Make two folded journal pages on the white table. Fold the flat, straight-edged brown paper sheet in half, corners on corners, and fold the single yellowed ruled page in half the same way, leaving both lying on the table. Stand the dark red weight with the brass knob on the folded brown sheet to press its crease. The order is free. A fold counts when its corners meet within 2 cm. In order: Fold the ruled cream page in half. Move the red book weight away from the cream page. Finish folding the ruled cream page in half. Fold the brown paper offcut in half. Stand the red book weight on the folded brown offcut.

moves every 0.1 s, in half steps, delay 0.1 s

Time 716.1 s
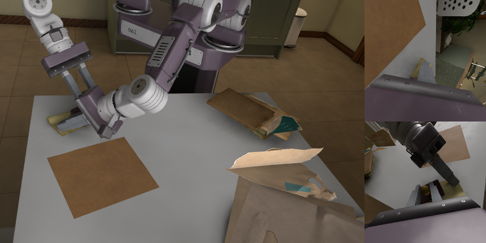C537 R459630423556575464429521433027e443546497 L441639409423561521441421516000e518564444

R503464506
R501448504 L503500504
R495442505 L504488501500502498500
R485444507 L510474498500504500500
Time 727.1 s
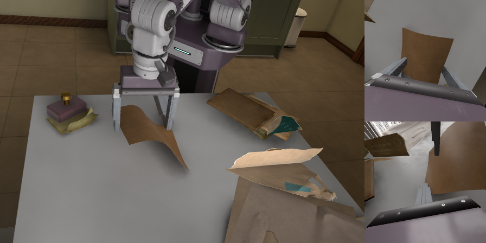C537 R510639421540566437416500446000e478539497 L493624399500600500403500476109e522542453

hold
hold
hold
hold
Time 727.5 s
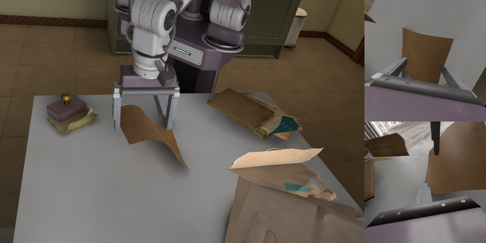C537 R510639421540566437416500446000e478539497 L493624399500600501403501476109e521542453

hold
hold
L503486504
L505474505498502500500
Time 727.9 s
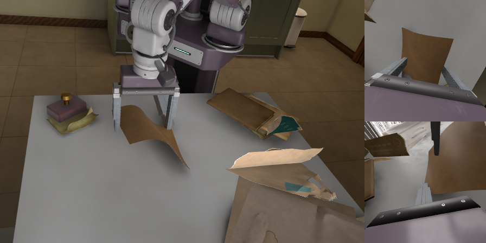C537 R510639421540566437416500446000e478539497 L493624399500600501403501476109e521542453

L509470505
L509474503
L506484501
L502492502
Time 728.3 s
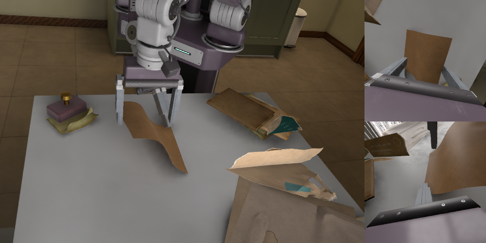C537 R510639421540566437416500446000e478539497 L494619399500600500403500477109e523539455

L500498502
hold
hold
hold
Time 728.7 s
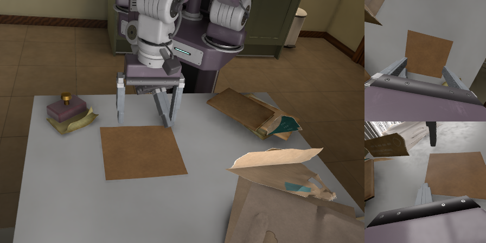C537 R510639421540566437416500446000e478539497 L494618399500600500403500477109e523539455

hold
L492508499
L481520497
L473532495500500498500
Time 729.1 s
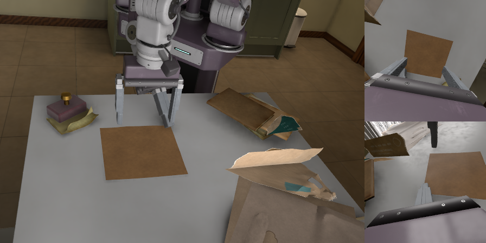C537 R510639421540566437416500447000e478539497 L493619399500600500403500477109e523539455

L466542494
L464544494500500498500
L466544494502498498500
L468546493
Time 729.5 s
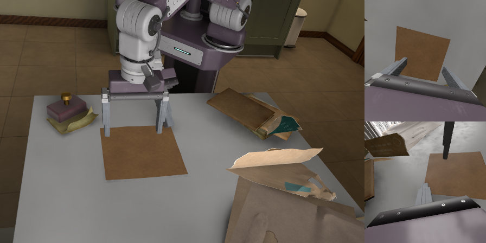C537 R510639421540566437416500447000e478539497 L486628397502600500403502476109e518548451

L475550494500500498500
L486544498
L494536501
L498524500
